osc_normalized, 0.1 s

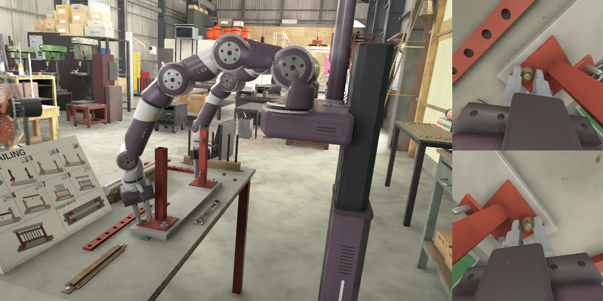R 479 -271 45, -11 26 -96, 84 -50 -23, 22. L 485 203 45, -8 -27 -96, -76 -60 23, 23. Base. Camera -32 1077 527, 27 -93 -24, -96 -29 5

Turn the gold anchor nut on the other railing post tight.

[0.000, 0.000, 0.000, 0.037, -0.092, 0.341, 0.53, 0.002, -0.001, 0.000, 0.003, 0.003, 0.007, 0.52, 0.000, 0.000, 0.000]
